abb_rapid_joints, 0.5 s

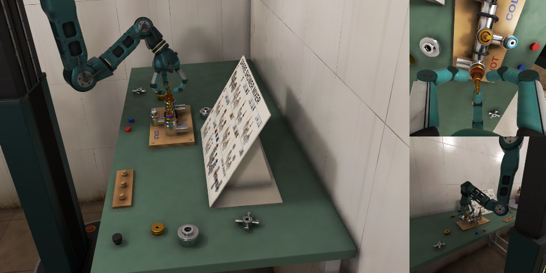R joints -35 -4 125 -30 -92 -141, 357 126 952, 0 -2 -100, -97 24 0, 35, tips 0 -26 137, 22 13 137, -22 13 136. Torso joints 786. Base. Camera 519 -1223 1544, -3 86 -50, 100 0 -5
MoveAbsJ [-35.3,-3.6,124.8,-29.9,-92.5,-140.7], vmax, fine, tool0;
g_MoveTo 34.6;
Set_thumb [0.0,-26.0,136.8];
Set_index [22.0,12.7,136.6];
Set_middle [-22.0,12.7,136.4];
Set_torso [785.6];
Set_base [0.0,0.0,0.0];

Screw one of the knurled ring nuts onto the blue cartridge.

MoveAbsJ [-35.5,-0.5,129.7,-30.6,-99.7,-144.9], vmax, fine, tool0;
g_MoveTo 34.5;
Set_index [22.9,13.2,136.5];
Set_middle [-21.8,13.2,136.3];
Set_base [-0.1,0.0,0.0];
